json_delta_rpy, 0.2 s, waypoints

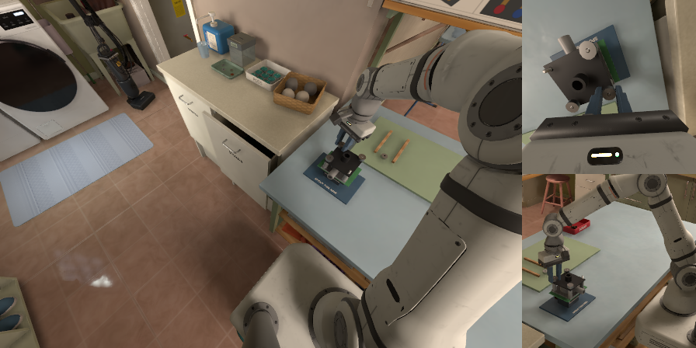R 480 291 127, -1 0 -100, 31 95 0, 23. Base. Camera -26 198 626, 38 37 -85, 69 -72 0

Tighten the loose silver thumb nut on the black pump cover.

{"arm": {"position": {"x": 0.1, "y": 0.0, "z": 1.9}, "rotation": {"roll": -0.3, "pitch": -0.4, "yaw": -30.6}, "grip": 0.18}, "base": {"forward": 0.1, "left": 0.0, "turn_left": 0.0}}
